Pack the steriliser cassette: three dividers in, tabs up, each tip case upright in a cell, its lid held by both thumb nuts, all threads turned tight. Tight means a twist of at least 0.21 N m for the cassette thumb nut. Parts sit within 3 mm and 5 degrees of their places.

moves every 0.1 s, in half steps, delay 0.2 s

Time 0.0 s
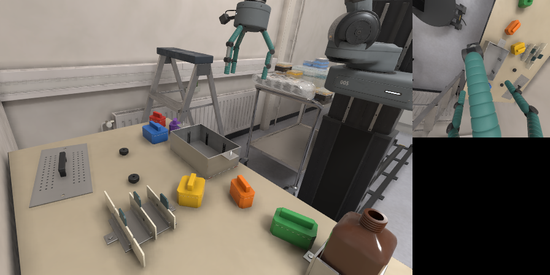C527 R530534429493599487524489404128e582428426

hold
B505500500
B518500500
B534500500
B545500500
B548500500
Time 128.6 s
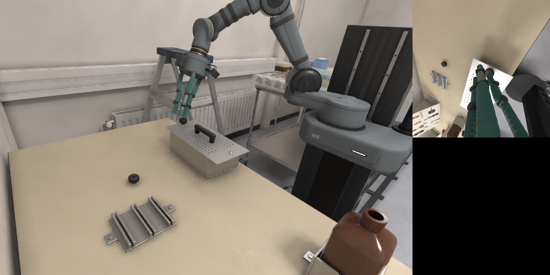C527 R481571437476591466464524590018e551478456

R497512501500500500500
R499512502
R500510500
R500508500
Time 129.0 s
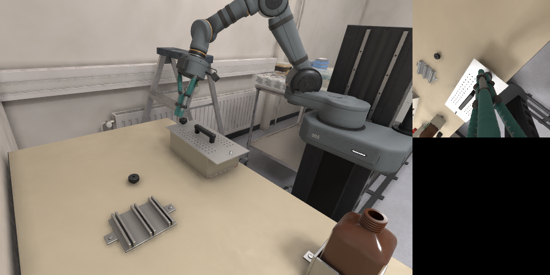C527 R480573437476591467456520588002e550479456

hold
hold
R511508505
R522508507e518498512
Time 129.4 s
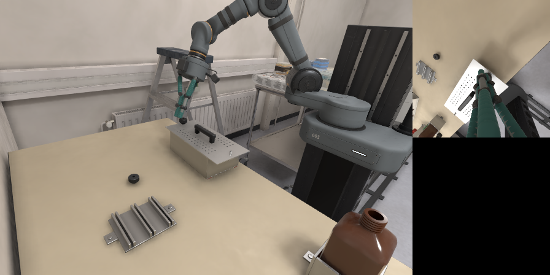C527 R480573437476591467456520588002e550479456

R529508500
R526508486
R512508475
R500508468
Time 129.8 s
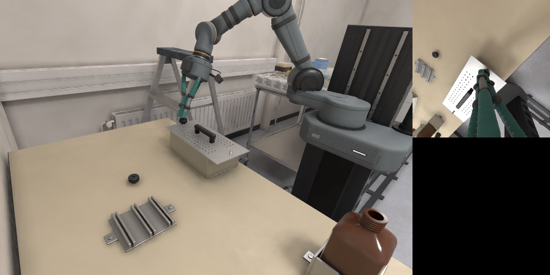C527 R484573437475591468456519588002e554478457

R483508474
R473508487
R472508505
R478508519
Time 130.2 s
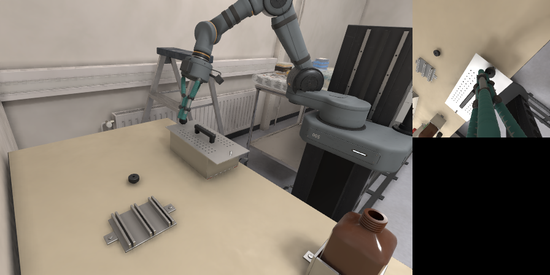C527 R482573433476592467456520588002e551479455

R494508527
R507508529
R521510519
R530510506
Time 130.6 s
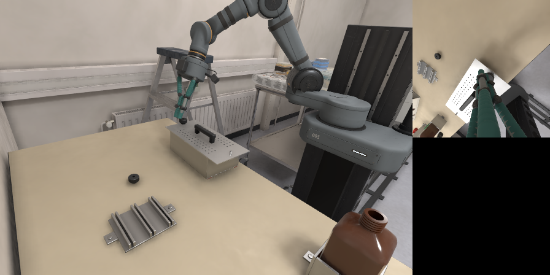C527 R481573438475591467456520587002e550480457

R525510488
R517510475
R500508468
R485508473
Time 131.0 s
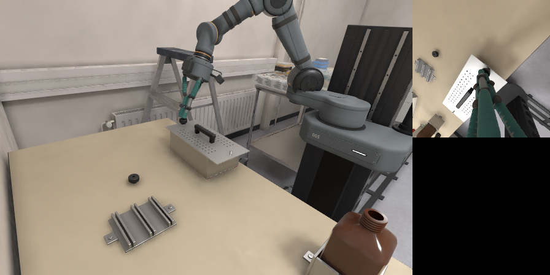C527 R485574436475591468456519588002e554478456

R473508489
R471508504
R478508519
R491508528
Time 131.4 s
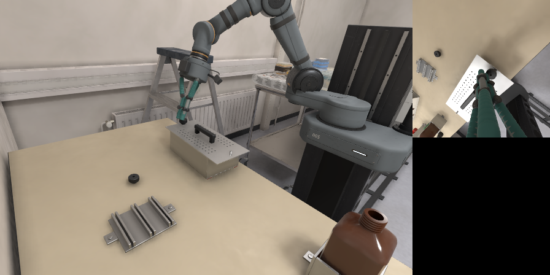C527 R480574434477591467456521588002e550479455

R508508527
R522510522
R528510505
R527510489
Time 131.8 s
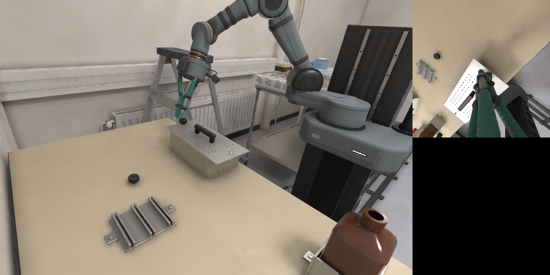C527 R481574438475591467456520588002e551479457

R514510476
R502508468
R485508473
R474508485
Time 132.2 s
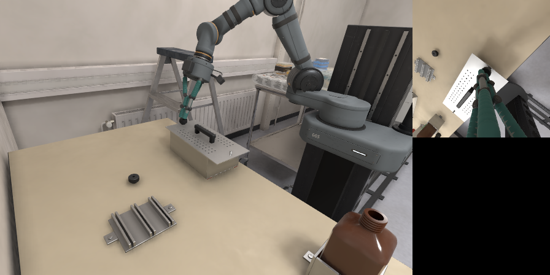C527 R484574435475591468456519588002e553478456

R472508503
R478508519
R492508526
R506508531
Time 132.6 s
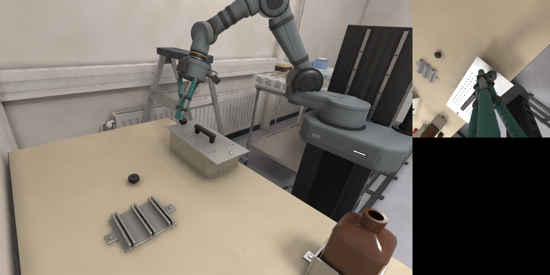C527 R480574435476591466456521587002e549480455

R522508522
R529508507
R525510488
R517510475
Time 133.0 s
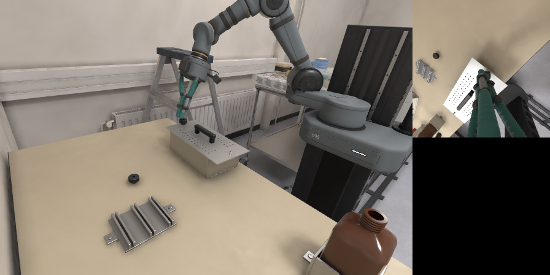C527 R483574438474591467456519588002e553478457

R501508469
R486508471
R473508487
R469508503
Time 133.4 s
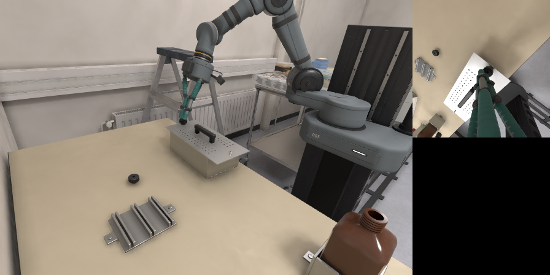C527 R483574433476592468456520588002e552478455

R478508519
R491508528
R507508529
R522508522
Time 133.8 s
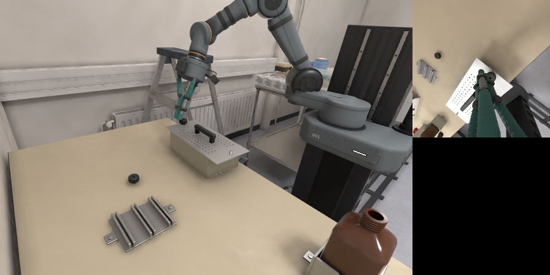C527 R480574436476591466456521587002e549480456

R528508505
R527508489
R516508477
R503508471
